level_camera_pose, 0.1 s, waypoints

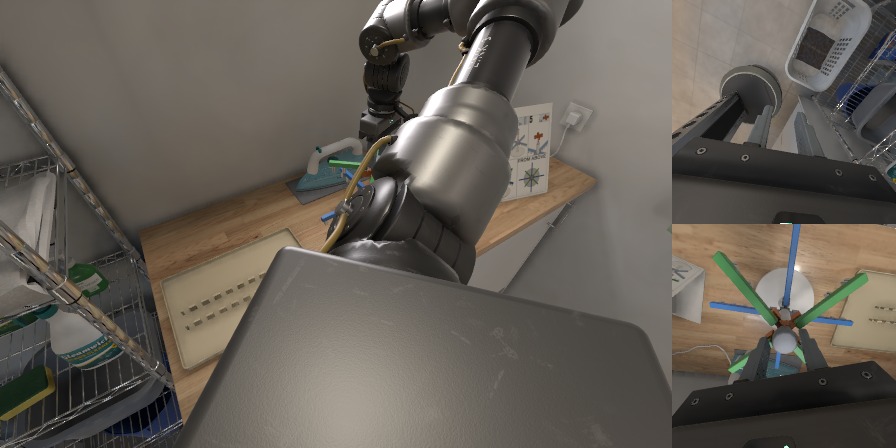R 102 439 653, 0 100 0, -61 0 -79, 41. L -361 601 -174, 0 100 0, -70 0 72, 32. Head -74 46. Camera 1625, 0 72 70, 100 0 0
R526610413500600500439500421041 L410650207500600500430500572032 E500500

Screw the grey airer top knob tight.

R526610413500600500479500402041 E504500
